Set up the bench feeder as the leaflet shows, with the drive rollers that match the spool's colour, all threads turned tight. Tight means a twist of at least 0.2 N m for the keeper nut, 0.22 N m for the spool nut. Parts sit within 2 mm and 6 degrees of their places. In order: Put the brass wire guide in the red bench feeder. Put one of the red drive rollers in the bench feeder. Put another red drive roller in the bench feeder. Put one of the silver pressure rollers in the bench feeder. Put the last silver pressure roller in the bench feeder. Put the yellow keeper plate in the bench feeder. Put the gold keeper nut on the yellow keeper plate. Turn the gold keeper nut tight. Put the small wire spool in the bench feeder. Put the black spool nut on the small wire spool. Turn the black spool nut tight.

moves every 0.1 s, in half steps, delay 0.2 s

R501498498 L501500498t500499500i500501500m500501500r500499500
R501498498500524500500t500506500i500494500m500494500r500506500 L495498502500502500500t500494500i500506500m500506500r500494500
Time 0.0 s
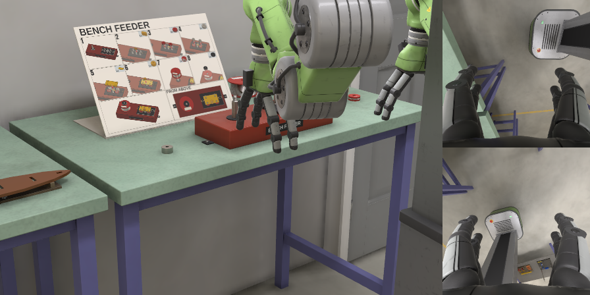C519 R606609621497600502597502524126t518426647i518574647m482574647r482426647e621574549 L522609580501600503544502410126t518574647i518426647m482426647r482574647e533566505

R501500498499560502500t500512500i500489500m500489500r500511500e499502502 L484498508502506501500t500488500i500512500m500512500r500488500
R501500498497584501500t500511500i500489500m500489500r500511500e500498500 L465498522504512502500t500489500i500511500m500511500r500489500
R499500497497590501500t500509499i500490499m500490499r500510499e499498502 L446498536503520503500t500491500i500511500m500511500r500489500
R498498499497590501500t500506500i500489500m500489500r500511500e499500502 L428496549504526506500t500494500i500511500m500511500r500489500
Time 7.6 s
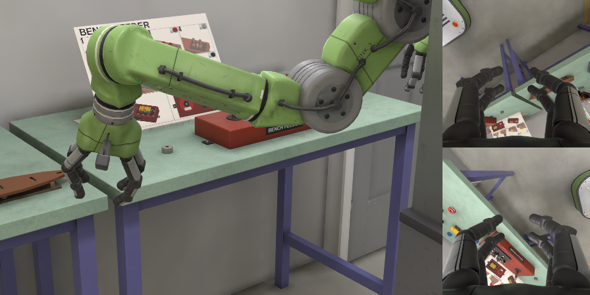C519 R617602663488595530491529405044t518470646i518530646m482530646r482470646e622574574 L452607506478591534403478498044t518530647i518470647m482470647r482530646e537569504

R510510513502534516500
R510510513500534515500
R508510512501532513500
R507510509502528512500
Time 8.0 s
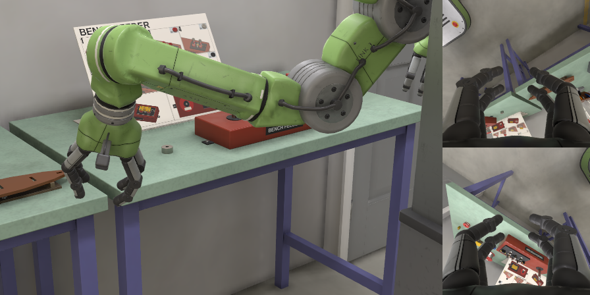C519 R619605667485593534463527411044t518470646i518530646m482530646r482470646e623577575 L452607507478591534403478498044t518530647i518470647m482470647r482530646e537569504

R506506507501520509500
R504504502500512506500
R503502499501506503500
hold
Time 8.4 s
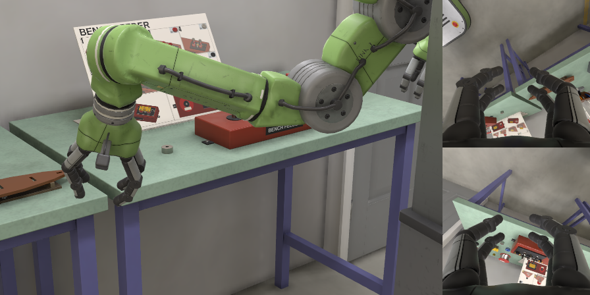C519 R621607669485592537444523421044t518470646i518530646m482530646r482470646e623578575 L452607507478591534403478497044t518530647i518470647m482470647r482530646e537569504

R501498498
hold
hold
B504498501
B510495502
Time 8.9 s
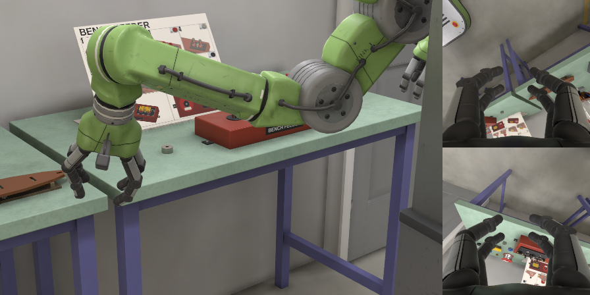C519 R621607669485591538441522422044t518470646i518530646m482530646r482470646e623579575 L452607506478591534403478497044t518530647i518470647m482470647r482530646e537569504

B517491504
B525488505
B532485506
B538482508
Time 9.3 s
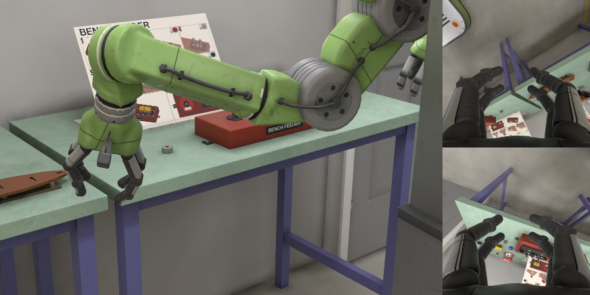C519 R619606674484591538442523422044t518470646i518530646m482530646r482470646e623579579 L452607510478591534403478497044t518530647i518470647m482470647r482530646e537569508

B544479509
B549476510
B553474511
B556473512
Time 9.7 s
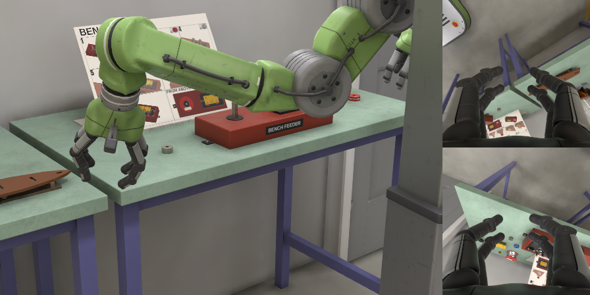C519 R615607695483591538444523420044t518470646i518530646m482530646r482470646e621579597 L451607526477591534403478494044t518530647i518470647m482470647r482530646e537569525

B559472512
L500500500 B561471512
B562470513
B562470513
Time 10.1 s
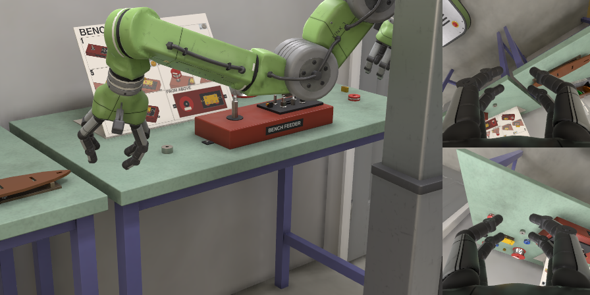C519 R607607723482591537447522418044t518470646i518530646m482530646r482470646e617579625 L450607549476591533403478491044t518530647i518470647m482470647r482530646e535569549

B562471513
B560472512
B557473512
R500498496500500500500 B553474511
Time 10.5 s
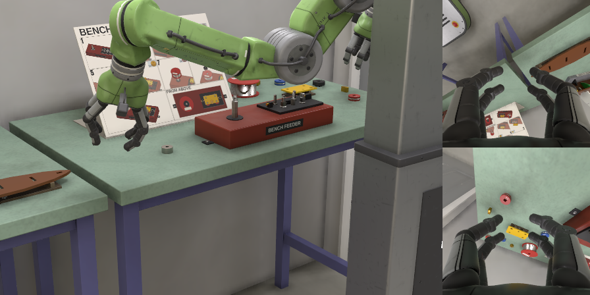C519 R598607753481591536450522416044t518470646i518530646m482530646r482470646e611579655 L447607573475591532403478487044t518530647i518470647m482470647r482530646e532569577

B549476510
B544478509
B539481508
B532484507
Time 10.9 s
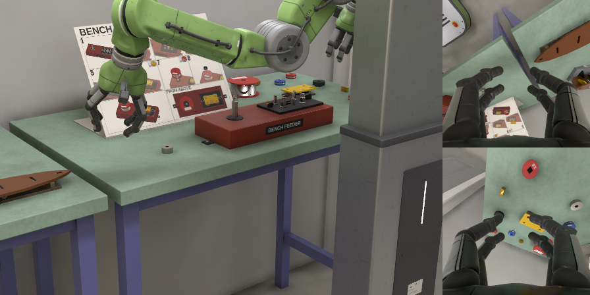C519 R589608778480591535452522415044t518470646i518530646m482530646r482470646e605579682 L444607594474592531404478484044t518530647i518470647m482470647r482530646e529569601

B526488505
B519491504
R500494493 B511495502
hold
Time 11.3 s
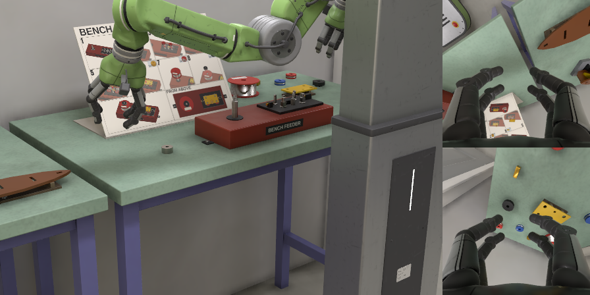C519 R584608793479591535454522414044t518470646i518530646m482530646r482470646e601579698 L442607606473592530404478482044t518530647i518470647m482470647r482530646e527569615

hold
hold
hold
hold
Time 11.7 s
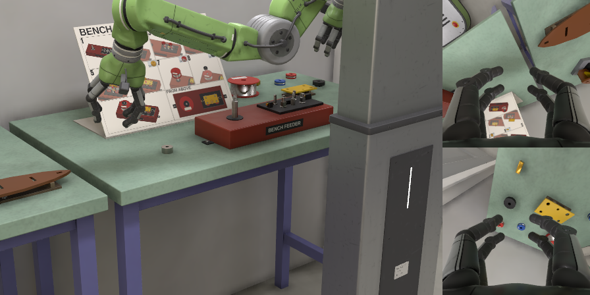C519 R583607794479591535454522414044t518470646i518530646m482530646r482470646e601579701 L442607607473591530404478482044t518530647i518470647m482470647r482530646e526569618

hold
hold
hold
hold
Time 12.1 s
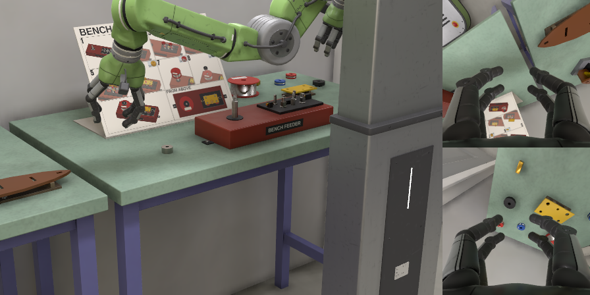C519 R583607795479591535454522414044t518470646i518530646m482530646r482470646e600579701 L442607607473592530404478482044t518530647i518470647m482470647r482530646e526569618

hold
E504508
E513525
E520540
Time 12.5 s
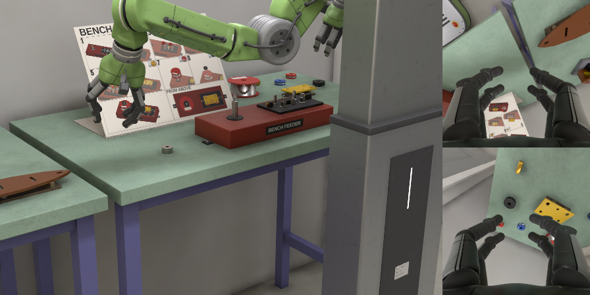C519 R583607794479591535454522414044t518470646i518530646m482530646r482470646e600579701 L442607607473591530404478482044t518530647i518470647m482470647r482530646e526569618

E520540
hold
hold
hold
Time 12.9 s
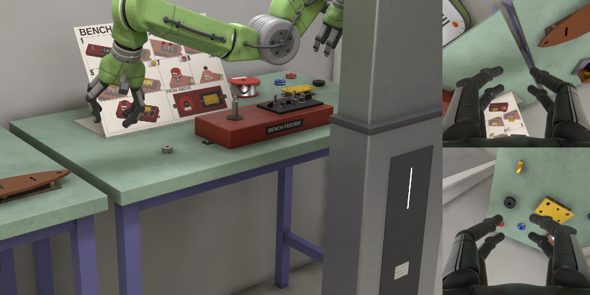C519 R583607795479591535454522414044t518470646i518530646m482530646r482470646e600579701 L442607607473591530404478482044t518530647i518470647m482470647r482530646e526569618

hold
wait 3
R504502498499504502500t500501500i500499500m500499500r500501500
R507506498498510503500t500508499i500489498m500489498r500511498
R515514496495518504500t500502500i500498500m500498500r500502500
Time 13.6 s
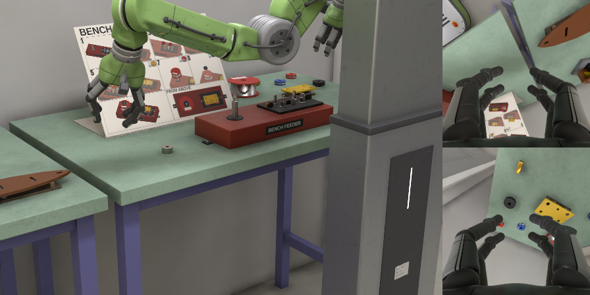C519 R583607794479591535454522414044t518470646i518530646m482530646r482470646e600579701 L442607607473591530404478482044t518530647i518470647m482470647r482530646e526569618

R521520495494524505500t500505499i500493499m500493499r500507499
R526524494492530507500t500499500i500502501m500502501r500498501
R528526493491536509500
R528528493491536509500
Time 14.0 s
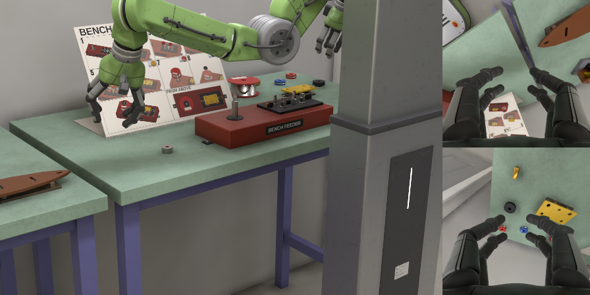C519 R586610794480592534444518419034t518475646i518525646m482525646r482475646e601580701 L442607607473591530404478482044t518530647i518470647m482470647r482530646e526569618

R528530493491536509500t500499501
R529528494492536507500
R528528493492536507500
R526526494494534508500
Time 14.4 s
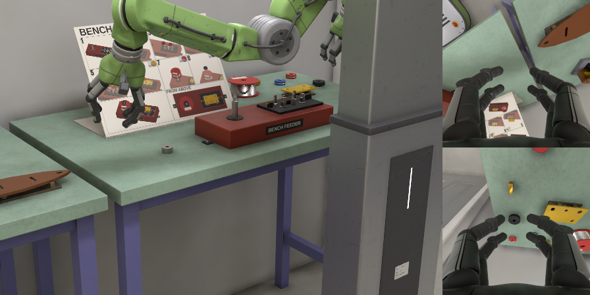C519 R592617793483593533424509436036t518474646i518526646m482526646r482474646e602581699 L442607607473591530404478482044t518530647i518470647m482470647r482530646e526569618

R524522495495530506500
R516516495495522504500
R511510495496514502500
hold
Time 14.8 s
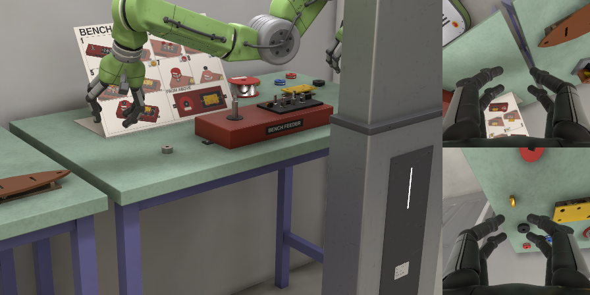C519 R597622792486594532410501457036t518474647i518526646m482526646r482474646e603583698 L442607607473591530404478482044t518530647i518470647m482470647r482530646e526569618

hold
hold
hold
hold
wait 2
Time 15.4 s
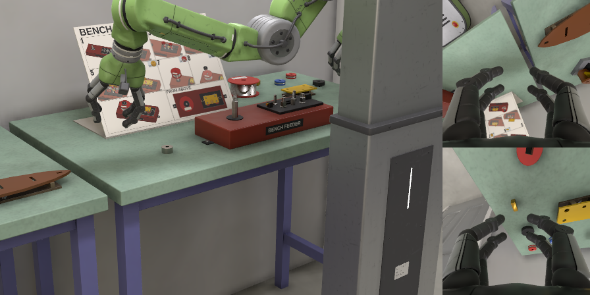C519 R598624792487594531407500462036t518474647i518526646m482526646r482474646e603583698 L442607607473591530404478482044t518530647i518470647m482470647r482530646e526569618

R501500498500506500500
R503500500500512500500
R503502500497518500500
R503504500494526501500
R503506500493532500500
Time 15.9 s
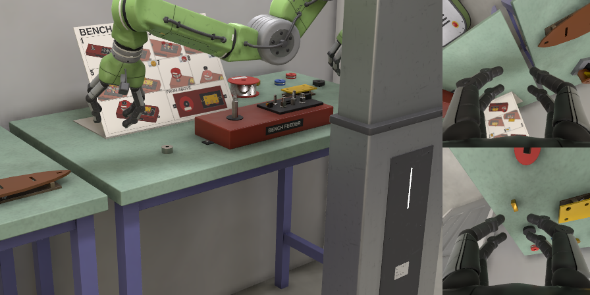C519 R599624792489594532405500468036t518474647i518526646m482526646r482474646e603583697 L442607607473591530404478482044t518530647i518470647m482470647r482530646e526569618

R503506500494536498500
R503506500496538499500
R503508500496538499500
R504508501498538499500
